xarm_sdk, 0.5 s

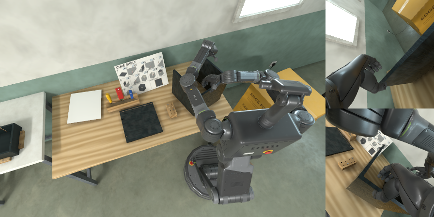R 381 132 1094, 0 0 -100, 83 56 0, 43, tips 15 18 124, 21 76 125, 4 76 125, -12 76 122, -28 78 109. L 685 53 1091, 34 16 -93, -44 90 0, 43, tips 15 -18 125, 21 -76 126, 4 -76 125, -12 -76 121, -27 -78 109. Base. Camera -306 489 2033, 51 -3 -86, -9 -100 -2
right.set_servo_cartesian([381.5, 131.6, 1093.5, 180.0, 0.1, 123.9])
right.set_gripper_position(385)
right.move_thumb(15.1, 17.6, 124.1)
right.move_index(20.9, 76.0, 125.0)
right.move_middle(4.0, 76.2, 125.5)
right.move_ring(-12.3, 76.2, 122.0)
right.move_little(-27.6, 78.1, 109.0)
left.set_servo_cartesian([685.3, 53.4, 1091.2, -179.7, 21.8, -153.7])
left.set_gripper_position(382)
left.move_thumb(14.8, -17.8, 124.7)
left.move_index(21.2, -76.1, 125.5)
left.move_middle(4.2, -76.0, 125.5)
left.move_ring(-12.3, -76.1, 121.4)
left.move_little(-27.2, -77.8, 109.4)
base.move(0.0, 0.0, 0.0)

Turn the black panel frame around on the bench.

right.set_servo_cartesian([381.1, 130.1, 1037.0, 180.1, -0.2, 124.2])
right.set_gripper_position(236)
right.move_thumb(15.1, 25.1, 124.0)
right.move_index(20.9, 71.8, 125.0)
right.move_middle(4.1, 72.6, 125.2)
right.move_ring(-13.0, 74.0, 122.0)
right.move_little(-27.6, 75.9, 109.0)
left.set_servo_cartesian([684.1, 53.1, 1035.0, -179.9, 22.2, -153.8])
left.set_gripper_position(279)
left.move_thumb(15.2, -21.0, 124.1)
left.move_index(20.2, -72.8, 125.3)
left.move_middle(4.2, -73.0, 125.2)
left.move_ring(-12.3, -73.7, 121.4)
left.move_little(-27.2, -75.2, 109.4)
base.move(-0.1, 0.0, 0.0)
